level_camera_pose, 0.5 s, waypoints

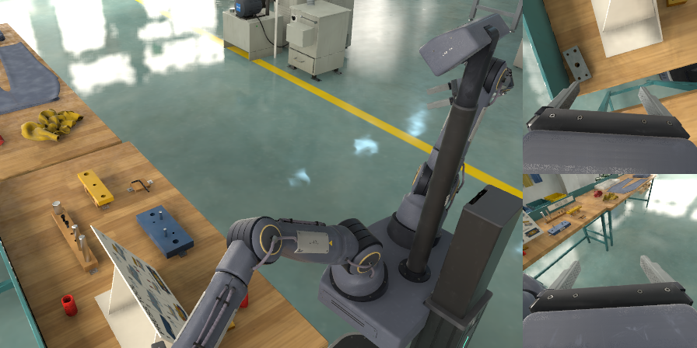R 608 699 1458, -86 43 26, 28 0 96, 110. L -174 921 466, -17 93 31, 96 9 28, 109. Base. Camera 1087, 1 58 81, 100 -2 0
R652675614414543526528500596110 L457730367483593531596509528109 B500500500

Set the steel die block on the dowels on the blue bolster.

L435750372472590532579503561109
